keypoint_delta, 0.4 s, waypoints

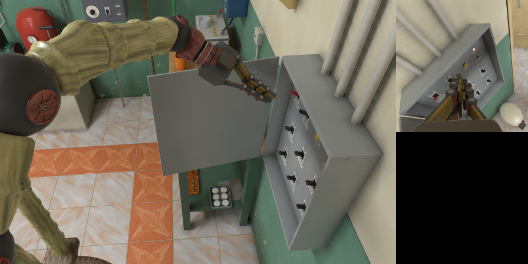R 166 505 626, 82 54 -18, -47 46 -75, 0. Camera 2007, -1 71 70, 100 2 0

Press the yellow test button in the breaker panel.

R541565448514472499518472498
